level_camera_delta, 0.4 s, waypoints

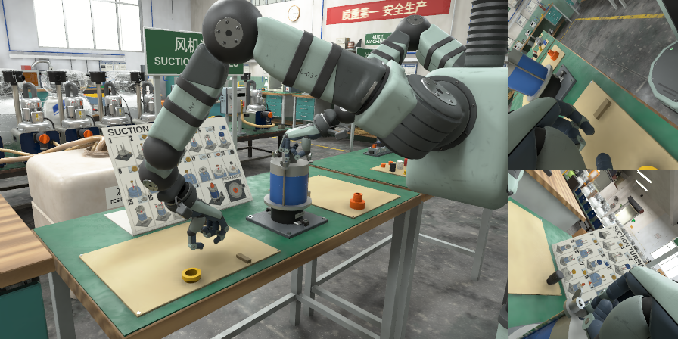R 93 233 961, -29 95 6, -95 -30 12, 0, tips 18 37 67, 14 41 105, 5 37 62, -8 34 56. L -91 359 713, 0 100 0, -76 0 -66, 15, tips 14 -20 90, 14 -59 92, 6 -37 63, -8 -34 55. Base. Camera 416, 0 26 97, 100 -1 0

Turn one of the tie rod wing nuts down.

R486500481498497500500t500500500i501491497m500500500r500499500 L501499498500500500501t500500500i500500500m500500500r500500500 B500500500
